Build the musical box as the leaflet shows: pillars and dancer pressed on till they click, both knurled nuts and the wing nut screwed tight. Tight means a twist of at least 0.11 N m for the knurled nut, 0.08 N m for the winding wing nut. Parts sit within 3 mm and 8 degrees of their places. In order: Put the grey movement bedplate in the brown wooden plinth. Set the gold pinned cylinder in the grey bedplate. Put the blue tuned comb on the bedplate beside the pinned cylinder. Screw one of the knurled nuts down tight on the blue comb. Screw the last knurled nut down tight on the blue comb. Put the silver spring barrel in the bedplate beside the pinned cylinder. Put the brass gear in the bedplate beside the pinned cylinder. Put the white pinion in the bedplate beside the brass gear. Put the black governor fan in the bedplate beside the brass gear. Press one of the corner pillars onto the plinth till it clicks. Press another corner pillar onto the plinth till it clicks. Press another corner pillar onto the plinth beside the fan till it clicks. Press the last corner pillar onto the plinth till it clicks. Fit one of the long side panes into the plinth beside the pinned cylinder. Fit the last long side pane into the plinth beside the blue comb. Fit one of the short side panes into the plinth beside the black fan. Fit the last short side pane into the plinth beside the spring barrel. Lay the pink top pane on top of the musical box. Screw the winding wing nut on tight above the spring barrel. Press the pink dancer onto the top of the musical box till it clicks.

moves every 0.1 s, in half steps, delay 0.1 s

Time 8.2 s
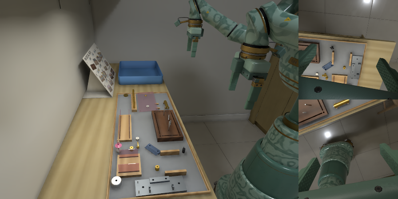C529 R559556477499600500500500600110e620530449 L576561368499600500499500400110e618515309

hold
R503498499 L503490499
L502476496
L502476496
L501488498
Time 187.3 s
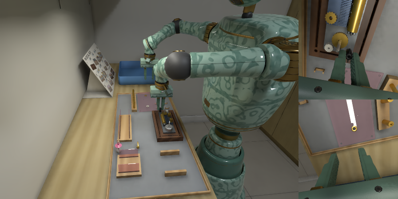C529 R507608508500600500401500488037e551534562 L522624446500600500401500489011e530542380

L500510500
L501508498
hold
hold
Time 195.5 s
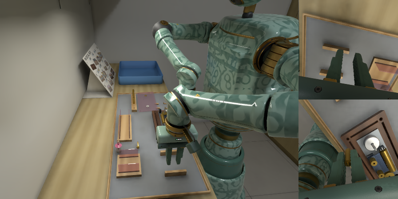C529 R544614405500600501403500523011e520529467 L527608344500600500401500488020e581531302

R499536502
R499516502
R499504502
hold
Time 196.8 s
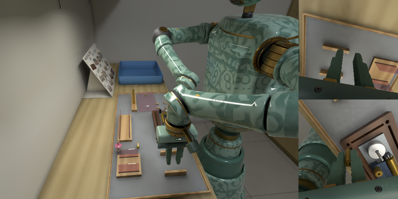C529 R543621405500600500403500523011e520535466 L527608344500600500401500488020e581531302

R503510499
R502510501
R500510500
R500510500
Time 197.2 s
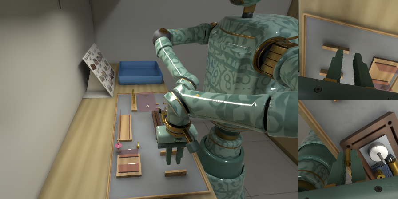C529 R543623405500600500403500523011e520537466 L527608344500600500401500488020e581531302

R502510501
R502510501
R500510500
R503510504
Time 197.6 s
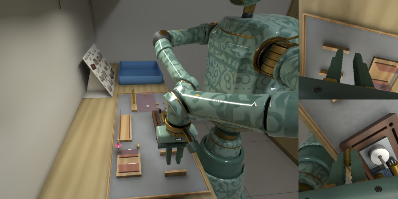C529 R543625404499600500403499523011e521539465 L527608344500600500401500488020e581531302

R503512504
R502514501
R502516501
R502518501
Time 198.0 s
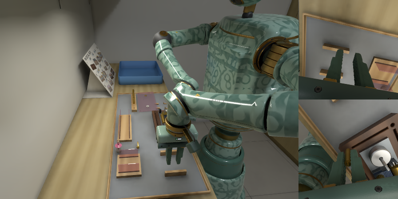C529 R543627404499600500403499523011e521540465 L527608344500600500401500488020e581531302

hold
R501506503
R501504503
R501502503
hold
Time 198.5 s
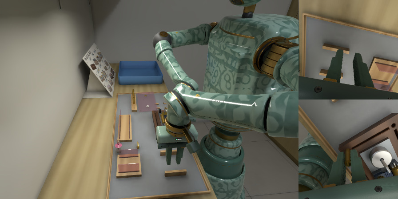C529 R543627404500600500403500523011e521540465 L527608344500600500401500488020e581532302

hold
R500500500
hold
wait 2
R502500501500500500510
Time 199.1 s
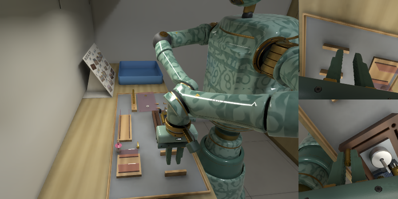C529 R543627404500600500403500523011e521540465 L527608344500600500401500488020e581532302

hold
hold
R500498500
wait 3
R502482501
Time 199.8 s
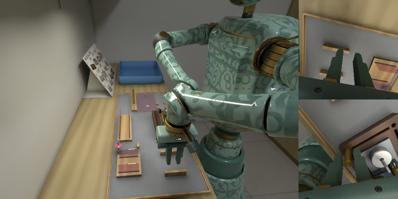C529 R543627404500600500403500523021e521540465 L527608344500600500401500488020e581531302

R501458503
R493432510
R483422521500502500500
R462440546500506500500
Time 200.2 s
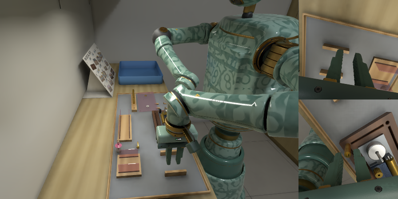C529 R543619405500600500403500523021e520534467 L527608344500600500401500488020e581532302

R442472572500510500508
R430492586500510500500
R429498590501512498500
R430500586503512499500
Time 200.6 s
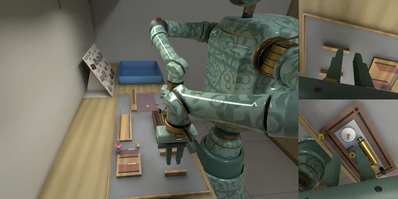C529 R531611418500600499404500528029e516527483 L527608344500600500401500488020e581532302

R430500586502514501500
R428500587502514501500
R429500588500514500500
R431500584500514500500
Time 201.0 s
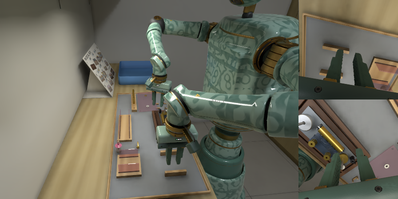C529 R516611437500600500407500538029e515527504 L527608344500600500401500488020e581532302

R430500586502514501500
R430500586502512501500
R430500586502512501500
R430502586502512501500
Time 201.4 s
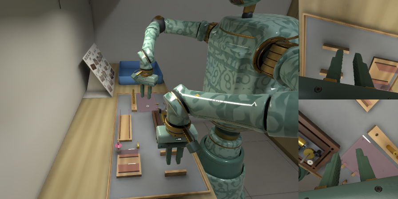C529 R501611455500600499412500547029e519528520 L527608344500600500401500488020e581532302

R433504581500510500500
R446520564500508500500
R464536545502506501500
R482540522501504503500
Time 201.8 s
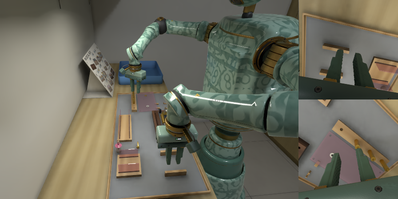C529 R487613472501600499415501553029e522531530 L527608344500600500401500488020e581531302

R494532508
R499516502
R501506498
R501500498
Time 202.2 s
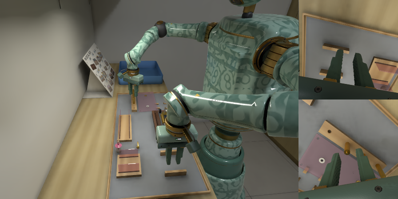C529 R484619475500600499416500555029e522535530 L527608344500600500401500488020e581532302

hold
R502500501
R503512499
R504524500
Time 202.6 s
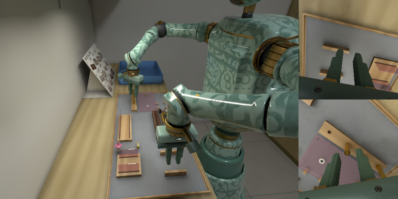C529 R484620475500600499416500555029e522535530 L527608344500600500401500488020e581531302

R504534500
R503536499
R503528499
R500518500
